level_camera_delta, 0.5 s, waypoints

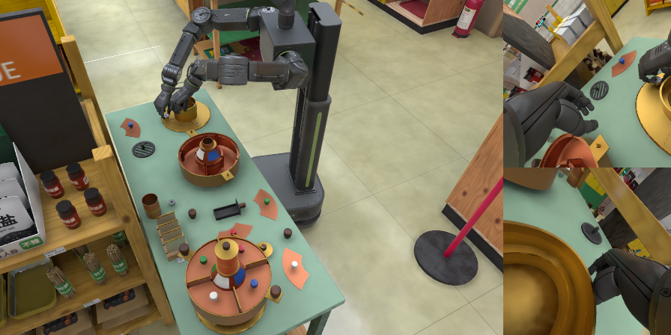R -386 1140 1375, -3 100 -1, -49 -2 -87, 10, tips 12 24 104, 14 56 105, 6 38 58, -9 34 52, -18 34 47. L -280 996 1238, 0 100 0, 93 0 37, 16, tips 13 -25 105, 20 -54 105, 5 -53 105, -9 -34 56, -18 -33 50. Base. Camera 1170, 1 74 68, 100 -1 0

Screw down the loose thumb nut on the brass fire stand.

R500500500500500500506t494497499i505504499m500500500r500500499l500500500 L500500500500500500501t500500500i500500500m500500500r500501499l501500499 B500500500
